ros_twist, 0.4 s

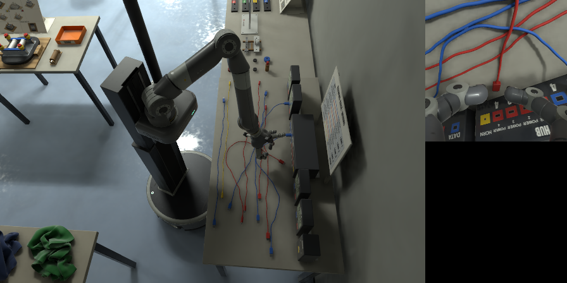R 546 193 63, 45 6 -89, 13 98 12, 21, tips 0 -23 158, 30 124 157, 0 21 160, -30 122 160. Base. Camera 731 -588 1507, -30 42 -86, 89 45 -8

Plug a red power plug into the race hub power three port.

twist: {linear: {x: 0.059, y: 0.005, z: -0.012}, angular: {x: 0.00, y: 0.00, z: 0.00}}
gripper: {position: 0.021}
thumb: {thumb_x: 0.000, thumb_y: 0.000, thumb_z: 0.000}
index: {index_x: 0.000, index_y: 0.000, index_z: 0.000}
middle: {middle_x: 0.000, middle_y: 0.000, middle_z: 0.000}
ring: {ring_x: 0.000, ring_y: 0.000, ring_z: 0.000}
cmd_vel: {linear: {x: 0.000, y: 0.000}, angular: {z: 0.000}}
